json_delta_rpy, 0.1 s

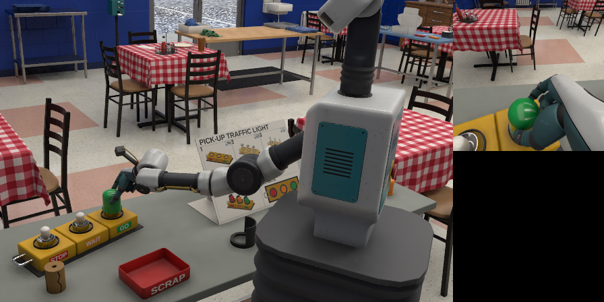R 730 -160 117, 46 34 -82, 60 -80 0, 34, tips 15 13 124, 15 78 125, 7 45 63, -10 42 56, -22 42 51. Base. Camera -184 1000 854, 38 -85 -37, -90 -43 4

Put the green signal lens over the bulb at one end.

{"arm": {"position": {"x": 0.0, "y": -0.2, "z": -2.3}, "grip": 0.19}}
